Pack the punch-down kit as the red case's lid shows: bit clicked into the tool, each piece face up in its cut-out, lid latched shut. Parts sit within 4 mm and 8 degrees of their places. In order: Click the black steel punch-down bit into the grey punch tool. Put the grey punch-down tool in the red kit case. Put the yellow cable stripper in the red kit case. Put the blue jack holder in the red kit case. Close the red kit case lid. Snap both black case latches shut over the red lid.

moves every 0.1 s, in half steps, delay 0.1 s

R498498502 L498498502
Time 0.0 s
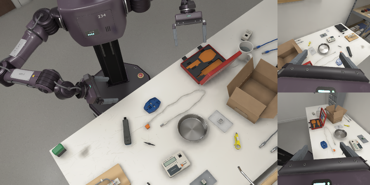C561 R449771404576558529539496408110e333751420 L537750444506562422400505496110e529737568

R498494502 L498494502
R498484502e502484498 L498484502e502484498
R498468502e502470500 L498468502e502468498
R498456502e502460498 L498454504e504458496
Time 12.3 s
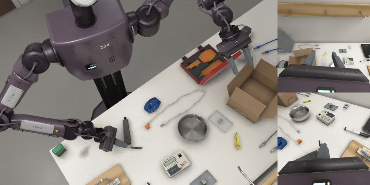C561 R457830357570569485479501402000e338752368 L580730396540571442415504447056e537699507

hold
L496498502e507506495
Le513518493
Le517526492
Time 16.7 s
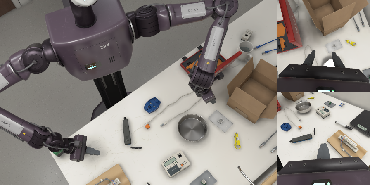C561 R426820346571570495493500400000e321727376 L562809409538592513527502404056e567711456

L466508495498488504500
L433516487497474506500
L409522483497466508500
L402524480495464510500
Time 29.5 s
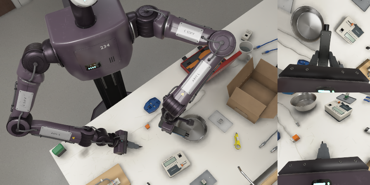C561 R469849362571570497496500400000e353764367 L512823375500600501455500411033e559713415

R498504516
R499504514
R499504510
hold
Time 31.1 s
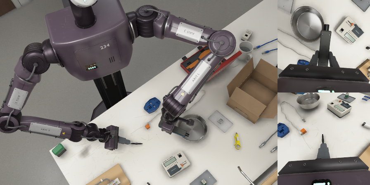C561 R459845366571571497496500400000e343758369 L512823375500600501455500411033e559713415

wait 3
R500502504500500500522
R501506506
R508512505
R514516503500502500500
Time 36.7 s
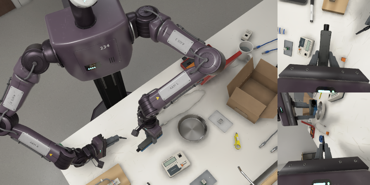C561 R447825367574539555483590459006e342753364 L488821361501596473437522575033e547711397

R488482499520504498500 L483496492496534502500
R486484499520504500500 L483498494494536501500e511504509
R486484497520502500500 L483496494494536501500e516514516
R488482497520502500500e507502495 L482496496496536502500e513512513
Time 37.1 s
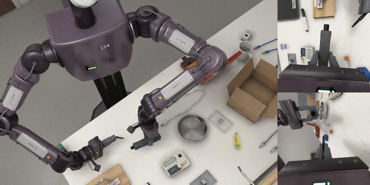C561 R444821366576530558483595474006e342753364 L484821359493595470459525588033e549712399

R488482497520502498500e507496493 L483496494496536502500
R488484497520502498500 L483496494494536501500
R488480497520502500500 L481496494494536501500
R487476493526504499500 L482496496496532502500e507508507
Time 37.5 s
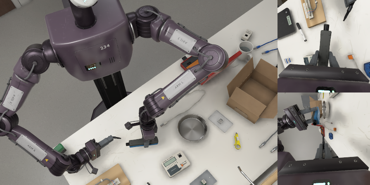C561 R441818364577520561483598490006e342752363 L480820357484594470485528595033e550712400

R487472487532504497500e513500495 L486496497496528504500e511518513
R495474485532504499500e517510492 L490498497496522504500e507512509
R506478484528504499500 L492498499498516502500e502502500
R511484489522502498500 L496496500500510500500e500500498
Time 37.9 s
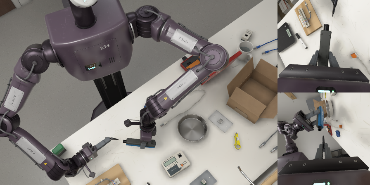C561 R440812361579505561484598514006e345754362 L477820356477593471501530595033e551714402

R513490493516502500500 L498498502500506500500e498498498
R510496499510502499500 Le498498498
hold
R502498502502500500500
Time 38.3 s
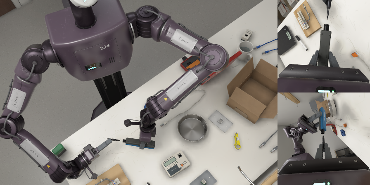C561 R442811360580499560485596522006e348756362 L477820356476593472504530595033e551714401

hold
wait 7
R500498504
hold
hold
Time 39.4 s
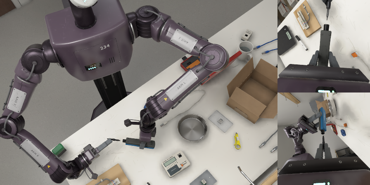C561 R442811360580499560484596523006e348755362 L477820356477593472504530595033e551714401

hold
R510498501500500502500
R520498502500498502500
R524498502500498502500
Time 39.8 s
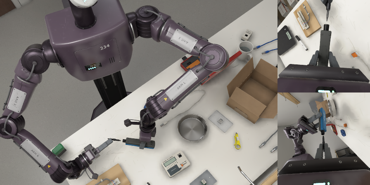C561 R444811360579499561484596523006e349756361 L477820356477593472504530595033e551714401

R522502500
R518502500
R514502501
R510500501
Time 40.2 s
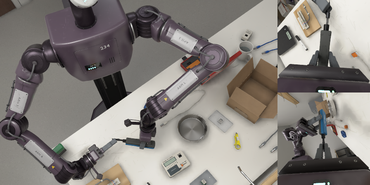C561 R448812359579500561483596523006e352757361 L477820356477593472504530595033e551714401

R506500501
hold
R502498502
hold
hold
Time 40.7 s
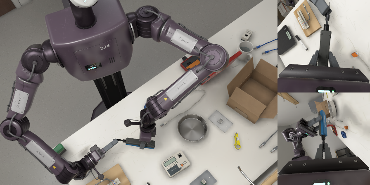C561 R449812359579500561483596523006e352758360 L477820356477593472504530595033e551714401

R512502501500502498500
R522504498
R526504499
R524504498
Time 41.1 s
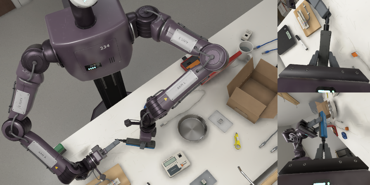C561 R452813359579499561483596523006e355759360 L478820356478593472504530595033e551714401

R524502498
R526502501498502498500
R528502501
R526500501
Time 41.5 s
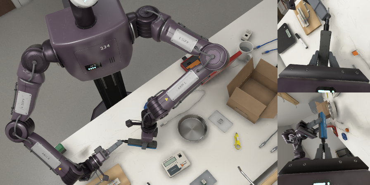C561 R455814358579498561484596523005e358760359 L479821356478593472504530595033e551714402

hold
hold
hold
R502496504
R491494505
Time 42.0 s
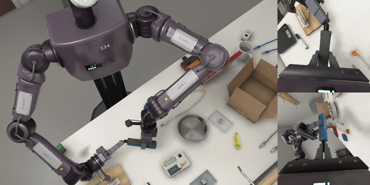C561 R456814358579498561484596523005e358760359 L479821356478593472504530595033e551714402

R491494505
R493496505
hold
hold
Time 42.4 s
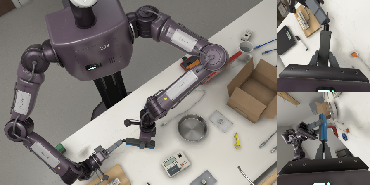C561 R454813358580499560484596523005e356760360 L477820356476593472504530595033e551714401

hold
R498498504
R494496503
R492496503
R492498503
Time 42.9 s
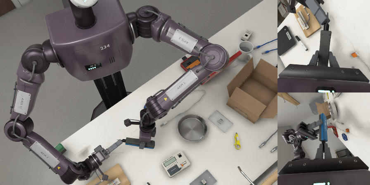C561 R454813358580499560484596523005e356759360 L477820356476593472504530595033e551714401

hold
hold
hold
R500500502498498500500
R504500502496496502500
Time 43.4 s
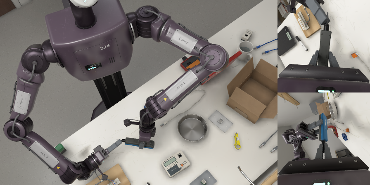C561 R454813358580499560484596522005e356759360 L476820356476593472504530595033e551714401

R506500503488494503500
R504498502478494504500 L502498502
R502498504469492505500
R500498504465490504500
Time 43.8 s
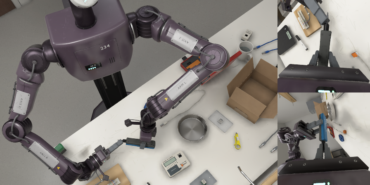C561 R454813358577511563481598507005e354756358 L477820356476593472503530595033e551714402

R500498504465490504500
R502498504466492502500
R502498502468492503500
R502496502474494503500
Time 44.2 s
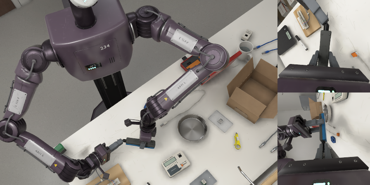C561 R454813358572530562478596480005e351751356 L477820356477593472504530595033e551714402

R502498502484496502500
R502498502492498499500
hold
hold
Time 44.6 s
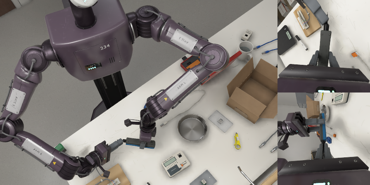C561 R454813358571535561478593472005e350750356 L477820356477593472504530595033e551714401

R498498504
R495496506
R493496505
hold
R496498504
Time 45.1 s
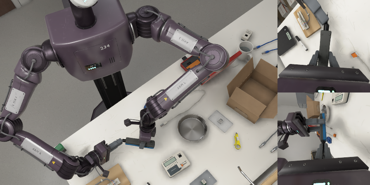C561 R454812358571535561478593472005e349750357 L477820356476593472504530595033e551714401

hold
hold
R500498502500500500500
hold
hold
hold
R500498502
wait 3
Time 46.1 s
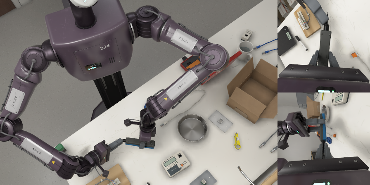C561 R454813358571535560478593472005e349750357 L477820356476593472504530595033e551714402

R498498504500500500510
R498498504500500500508
hold
hold
R500498502
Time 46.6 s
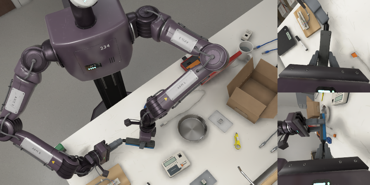C561 R454812359572535560478593472015e349750357 L477820356477593472504530595033e551714401

hold
hold
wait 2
R498500504
R496500504
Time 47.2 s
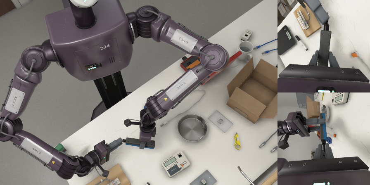C561 R454812359571535561478593472013e349750357 L477820356477593472504530595033e551714401

hold
hold
R500498504500498500487
hold
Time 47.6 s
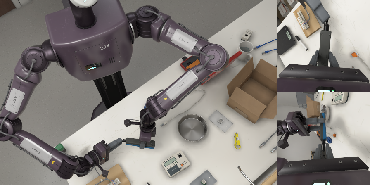C561 R453813359571535561478593472013e349750357 L477820356477593472504530595033e551714401

hold
hold
hold
hold
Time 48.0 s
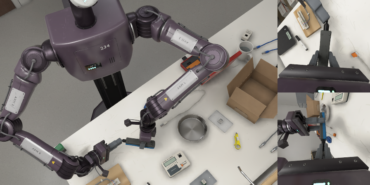C561 R453813359571535561478593472005e349750357 L477820356476593472504530595033e551714401

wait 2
R504500502
R508500501
R514500501500502498500
R518502502
R518502502498502498500
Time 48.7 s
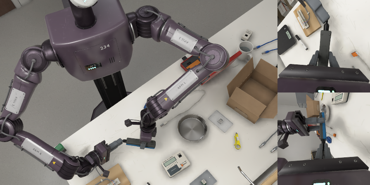C561 R454813359571535561478593472005e350751356 L478820356477593472504530595033e551714402

R518500500
R518498502498502496500
R516498502
hold
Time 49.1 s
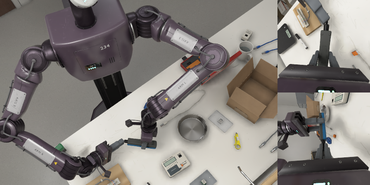C561 R456814358571535561479594472005e351751356 L479821356478594472504530595033e551714402

hold
R504494504498502500500
R493492505
R489494505500500500500
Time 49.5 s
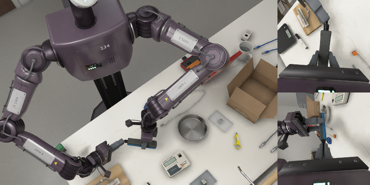C561 R455813358571535561478593471005e350750356 L478820356478593472504530595033e551714402

R489494505
R492496503
hold
R496498504
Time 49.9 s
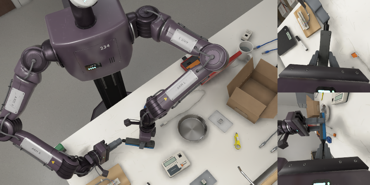C561 R453813359571535561478593472005e349750357 L477820356476593472504530595033e551714401

hold
hold
R500498502500500500500
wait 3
R500498502
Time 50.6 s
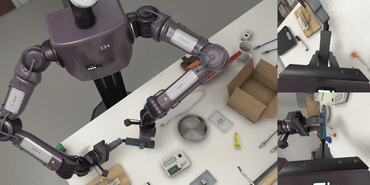C561 R453813359571535561478593472005e349750357 L477820356476593472504530595033e551714401

hold
hold
hold
R500498502500500500517
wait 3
R498498502
hold
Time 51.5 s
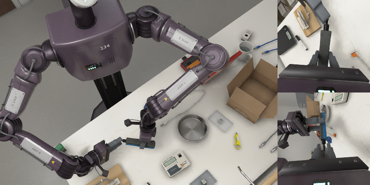C561 R453812359571535561478593472022e349750357 L477820356477593472504530595033e551714401

hold
R488496501
R472490499
R462486496
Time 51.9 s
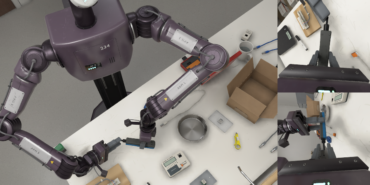C561 R450812358571535561478593472022e346748357 L477820356477593472504530595033e551714401

R462486494
R472490497
R484494500
R494496501
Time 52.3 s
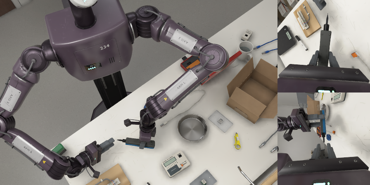C561 R444810357571535561478593472022e343746359 L477820356477593472504530595033e551714401

hold
hold
R498500502 L500494502
R486500497 L500478504502500498500
R473498491498502500500 L502458504509502495500
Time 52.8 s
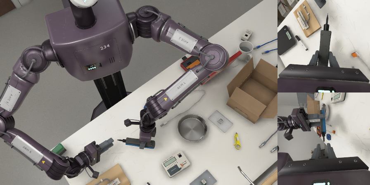C561 R443810357571535561478593472022e342745359 L477819356477593472504529596033e551713401

R461498488 L502434504513502489500
R453500485498502500500 L503414506516502486500
R457500488498504502500 L503412506516502486500
R469498491 L503420506515502488500
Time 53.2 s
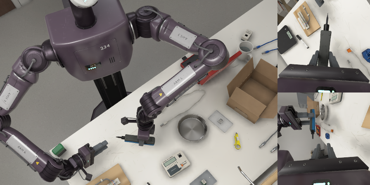C561 R434810353572536559477593471022e338742361 L478804357484597482508520598033e547701399

R482498496 L503436506511502489500
R494500499498500500500 L504452504509502491500
L504470502
R500498502 L502484502502500498500
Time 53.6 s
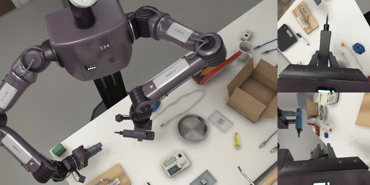C561 R431810352573537558477593470022e337741361 L478792357491599490510511599033e544694397

hold
L502496502
hold
hold
hold
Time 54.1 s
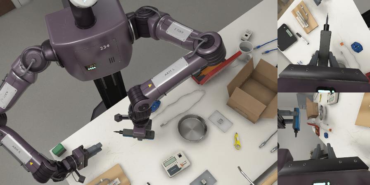C561 R431810352573537558477593470022e337741361 L478791357492599491510510599033e544694397

hold
L502498504
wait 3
B500502503
B500508511
B499516522
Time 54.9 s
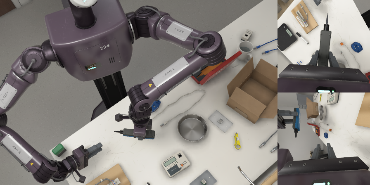C561 R433810352572537559477593470022e339741360 L480790358492599491509510599033e546694399

B498525534
B497533545
B496539555
B495544562
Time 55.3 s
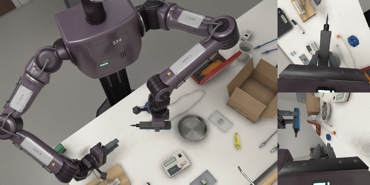C561 R458810359564537568481593467022e364741354 L505791371493599490496510599033e564694421

L500498504 B495548568
L498498504 B494552573
B494553576
B493554576
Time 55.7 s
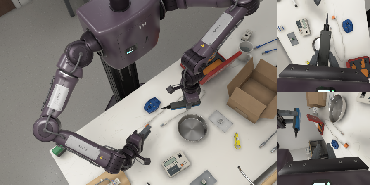C561 R497810377547537580489593464022e406741352 L539791399496599488474510596033e586694461

B494553574
B494551571
B495547567
B495542560
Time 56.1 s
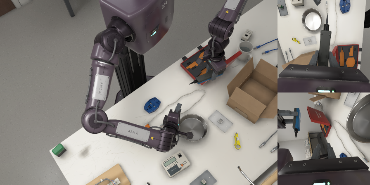C561 R531810404528537589497593462022e447740359 L567791435498599487453510588033e599694505

B496536551
B497530542
B499522531
B499513519
